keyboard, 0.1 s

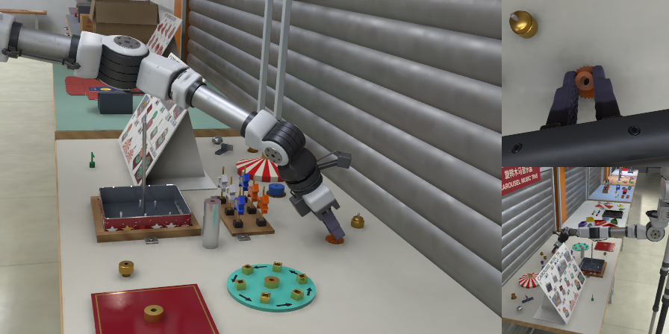R 204 486 1103, 55 82 16, 29 0 -96, 17. Base. Camera 509, 2 31 95, 100 -7 0

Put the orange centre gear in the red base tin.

> r5 x17
